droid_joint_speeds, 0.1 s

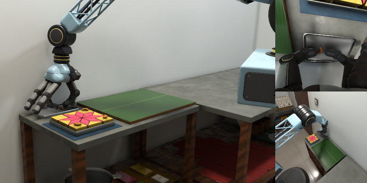R joints 22 64 24 74 -25 46 -66, 868 -106 793, 2 6 -100, 30 95 7, 21, tips 0 -23 158, 30 124 157, 0 21 160, -30 124 157. Torso joints 534. Camera 99 906 1174, 39 -89 -24, -91 -41 2

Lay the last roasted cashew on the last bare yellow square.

[-0.04, 0.02, -0.01, -0.01, 0.00, -0.01, 0.03, 0.86, 0.000, 0.000, 0.000, 0.000, 0.000, 0.000, 0.000, 0.000, 0.000, 0.000, 0.000, 0.000, 0.000]
